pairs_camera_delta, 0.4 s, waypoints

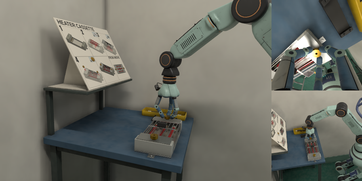R 145 113 925, -2 98 18, 100 2 2, 25, tips 0 -21 146, 18 6 145, -13 17 145. Base. Camera 345, 3 -98 -18

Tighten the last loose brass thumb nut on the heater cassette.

position x=+7 y=-50 z=-16 rotation rx=+1.1 ry=-4.2 rz=+0.6 grip=+20 thumb thumb_x=+0 thumb_y=-8 thumb_z=+0 index index_x=+8 index_y=+8 index_z=+0 middle middle_x=-11 middle_y=-1 middle_z=+1 | base forward=+0 left=+0 turn_left=+0.0
